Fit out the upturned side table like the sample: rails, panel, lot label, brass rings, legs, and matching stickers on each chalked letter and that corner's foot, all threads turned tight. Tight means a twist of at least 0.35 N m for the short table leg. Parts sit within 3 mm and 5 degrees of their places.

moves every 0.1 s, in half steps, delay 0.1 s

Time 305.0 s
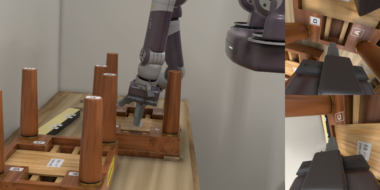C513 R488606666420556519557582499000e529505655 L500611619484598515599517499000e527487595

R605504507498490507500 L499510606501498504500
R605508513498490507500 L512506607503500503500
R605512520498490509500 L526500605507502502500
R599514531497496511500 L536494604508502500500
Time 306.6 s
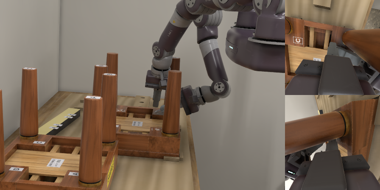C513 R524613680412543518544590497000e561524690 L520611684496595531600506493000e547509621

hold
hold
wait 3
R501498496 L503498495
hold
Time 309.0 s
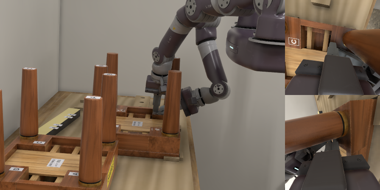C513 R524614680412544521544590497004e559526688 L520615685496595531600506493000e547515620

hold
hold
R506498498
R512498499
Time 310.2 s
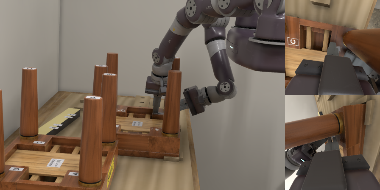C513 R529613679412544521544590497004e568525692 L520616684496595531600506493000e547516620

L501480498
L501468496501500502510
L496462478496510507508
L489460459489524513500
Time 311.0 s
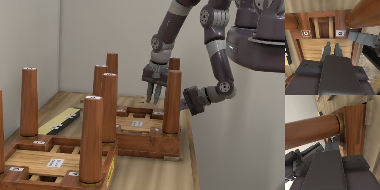C513 R529613680412544521544590497004e568525692 L515604671491597523595515472016e544497619

R466488474501494496500 L468460397482530511500
R434478455502488493503 L469458399485530512505
R407474454504492491500 L471458398487532512500
R397476470502500491503 L475458399489534513500
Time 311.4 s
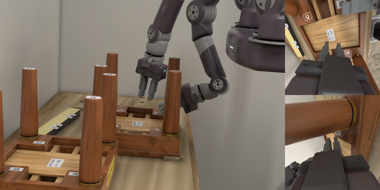C513 R520610674413547516547588500011e554522685 L508596651487598514585519450026e540483612

R392480483499504490500 L481456404493536512500
R393484495499508490503 L486456409495536514500
R394488505499512488500 L489458412497536513500
R393494510498514486500 L491460413499536511503
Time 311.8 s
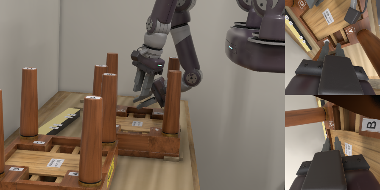C513 R497607671417553519554584498017e535510665 L503587631481597515567524430026e537470602

R392498514498516486500 L492462409500536508500
R393500516498516486500 L496462406502536506500
R396502520498516484500 L503466402502536501500
R398502521498514484500 L509470400503534497500
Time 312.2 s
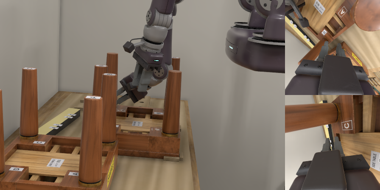C513 R473607674425561527561579490017e527504657 L501579613480596521545528415029e533459589

R397506523498512484500 L520476395504532493500
R399514525498508484500 L529480399503530489500
R408534529496502485500 L530484419501522489500
R422550533496498485500 L526490443500514492500
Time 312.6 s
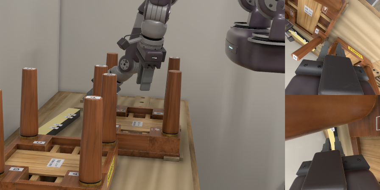C513 R451609679435569531568571484017e521506656 L504574592490596527527529408029e528452572

R450554530494494487500 L517496471
R478546525496492493500
R496530518497494497500
R505518509
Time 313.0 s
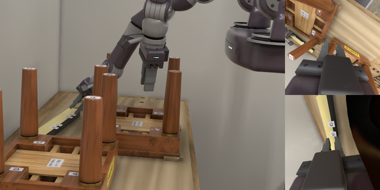C513 R441620684440575527574565484017e518520660 L507573587494596527524528407029e528450566

R505508503
R504504499 L503500497500502500500
R504502499
R504502501
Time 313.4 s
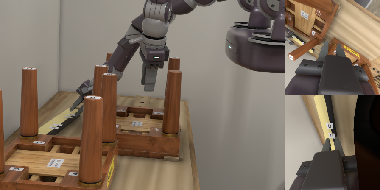C513 R441622685440576526575565484017e519523661 L507573587494596527523528407029e528450566

hold
hold
R504498499
hold
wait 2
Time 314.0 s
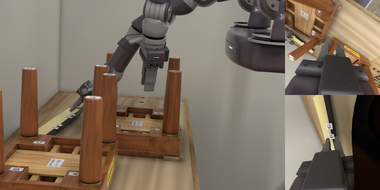C513 R442622685440576526575565484017e519524661 L507573587494596527523528407029e528450566

L502500499
R504496501 L502500501
hold
L504500499
hold
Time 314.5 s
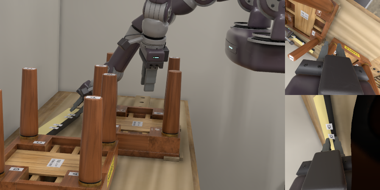C513 R442622685440576526575565484017e519524661 L507573587494596527523528407029e528451566

hold
hold
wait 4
R496508501
R488520503502498499500
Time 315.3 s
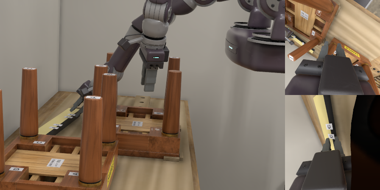C513 R442622685440576526575565484017e519524661 L507574587494596527523528407029e528451566

R485522504
R486518504
R492510500
R496504499
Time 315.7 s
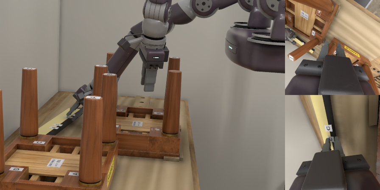C513 R438627686440576526575564485017e519531661 L507574587494596527523528407029e528451566

R498496499
R500494500
R500488500
R500484500
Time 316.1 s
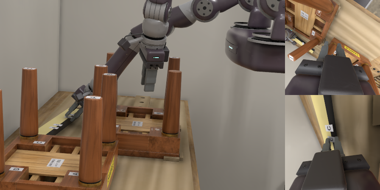C513 R437627686440576526575565485017e519533661 L507574587494596527523528407029e528451566

R498478501
R498480501
R498482501
R502488499
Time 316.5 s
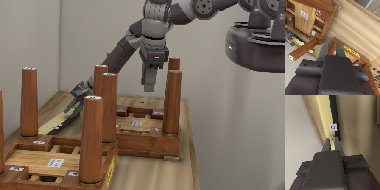C513 R436624687440575526575565485017e518530662 L507574587494596527523528407029e528451566

hold
R504494499
hold
R503496497500500500483
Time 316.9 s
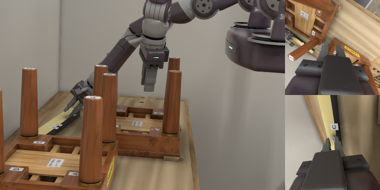C513 R436623687440576526575565485017e517529662 L507574587494596527523528407029e528451566

hold
hold
hold
R504496501 L489490482505498505500
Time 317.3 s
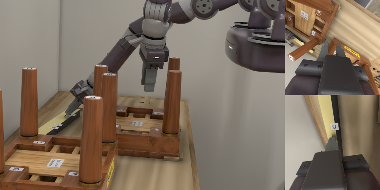C513 R435623687440576526575565485000e517529662 L507574587494596527523528407029e528451566

R504492501 L466476451511498511500
R506484498 L452462428517500516500
R505474497 L447456419519500516500
R509452487502502501500 L449454418513500511500
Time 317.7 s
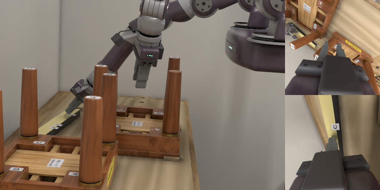C513 R436621687440576526575565485000e517527662 L499568577487593535521537410029e528449557

R515422471505504503500 L451454418503500503500
R521402455507504502500 L454452421493500496500
R527398445505504503500 L455448423484500488500
R531402438505502505500 L458450435481500484500
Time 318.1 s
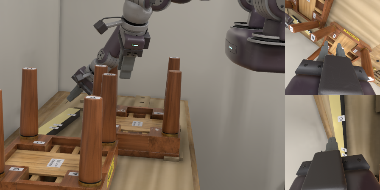C513 R438605680439573530573567486000e514510658 L488558560486592537520539410029e532445544

R534408435503500505500 L467460453484500486500
R535414431502498506500 L481474474489500490500
R536416426500496508500 L493488489
R537420422498496509500e520420451 L500496500498500499500e498500501
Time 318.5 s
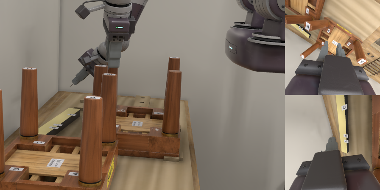C513 R445587666435570530570570488000e516489649 L482551551493596528523529407029e533444542

R537424420498494509500
R536428416499494511500
R537432412499494511500
R538438409499494511500
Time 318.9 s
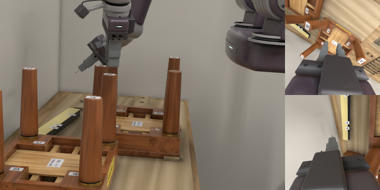C513 R452571648429565527565575490000e522473638 L482551551494596527523528407029e533444542

R539444405499494513500
R540450402501492512500
R540456400501492512500
R539462398499494513500
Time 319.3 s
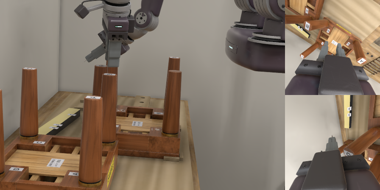C513 R460560628422559523559580492000e530464626 L482551551494596527523528407029e533444542

R541468396499494513500
R543474397501496512500
R547478396501496512500
R549482398501496512500
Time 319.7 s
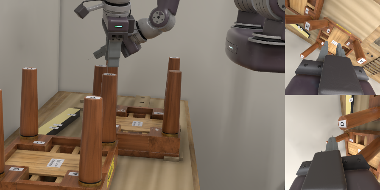C513 R469554606417552520552585494000e539461612 L482551551494596528523528407029e532444542

R554488401501496512500
R552492416503496512500
R542494439502498508500
R528496464499498504500
